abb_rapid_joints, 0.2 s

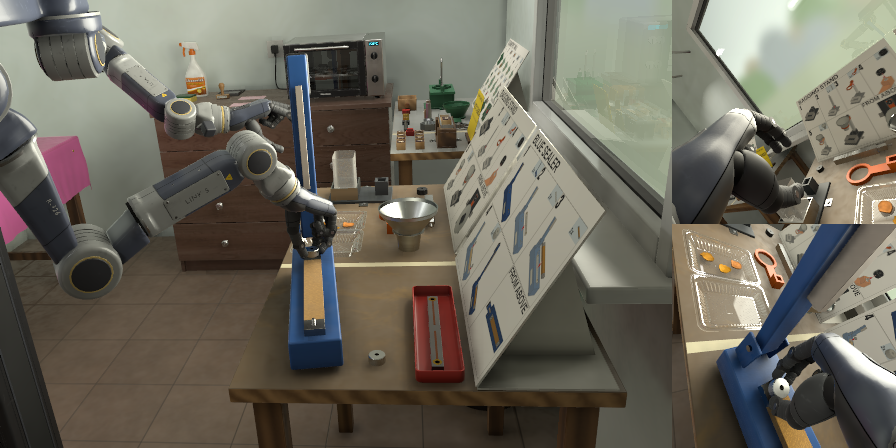R joints -44 25 20 86 0 -73 -13, 495 54 84, -1 0 -100, 81 59 -1, 18, tips 14 30 124, 25 63 126, 6 64 125, -10 40 64, -21 39 58. L joints 95 84 -133 121 -46 -53 124, 459 378 220, 68 17 -71, -69 -18 -70, 47, tips 15 -16 124, 23 -77 126, 6 -78 126, -10 -40 66, -22 -39 59. Torso joints 635. Base. Camera 511 -1008 554, 3 93 -37, 100 -6 -7
T_ROB_R: MoveAbsJ [-43.6,25.0,19.8,85.6,-0.3,-73.4,-13.4], vmax, fine, tool0;
T_ROB_R: g_MoveTo 18.5;
T_ROB_R: Set_thumb [14.2,29.8,124.1];
T_ROB_R: Set_index [24.7,62.6,125.8];
T_ROB_R: Set_middle [6.4,64.0,124.6];
T_ROB_R: Set_ring [-9.9,40.4,64.2];
T_ROB_R: Set_little [-21.0,39.1,58.4];
T_ROB_L: MoveAbsJ [95.5,83.9,-133.0,121.1,-46.1,-52.9,123.9], vmax, fine, tool0;
T_ROB_L: g_MoveTo 46.5;
T_ROB_L: Set_thumb [14.7,-16.1,124.4];
T_ROB_L: Set_index [23.4,-77.3,125.7];
T_ROB_L: Set_middle [6.1,-77.9,125.8];
T_ROB_L: Set_ring [-10.2,-40.3,66.1];
T_ROB_L: Set_little [-21.7,-38.9,59.1];
Set_torso [635.2];
Set_base [0.0,0.0,0.0];

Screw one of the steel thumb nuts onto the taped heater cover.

T_ROB_R: MoveAbsJ [-50.9,25.4,19.7,85.1,-20.7,-74.2,18.9], vmax, fine, tool0;
T_ROB_R: g_MoveTo 3.5;
T_ROB_R: Set_thumb [15.3,42.1,120.8];
T_ROB_R: Set_index [23.0,55.0,123.7];
T_ROB_R: Set_middle [6.3,59.5,123.3];
T_ROB_R: Set_ring [-10.3,40.4,61.5];
T_ROB_R: Set_little [-20.3,39.2,55.9];
T_ROB_L: MoveAbsJ [95.4,83.8,-133.0,121.0,-46.0,-53.0,123.9], vmax, fine, tool0;
T_ROB_L: g_MoveTo 46.4;
T_ROB_L: Set_index [23.4,-77.7,125.7];
T_ROB_L: Set_middle [6.1,-77.2,125.1];
T_ROB_L: Set_ring [-10.2,-40.4,66.3];
T_ROB_L: Set_little [-21.2,-39.2,59.2];
Set_base [-0.2,-0.2,0.0];
